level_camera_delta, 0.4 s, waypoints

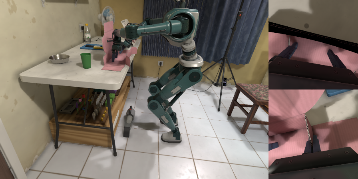R -115 391 1500, -54 84 7, 14 1 99, 3. L -150 397 1301, -15 99 2, 13 0 99, 104. Base. Camera 1153, 2 47 88, 100 -4 0

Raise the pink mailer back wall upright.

R498512502500501498497 L499513497500498499501 B500500500
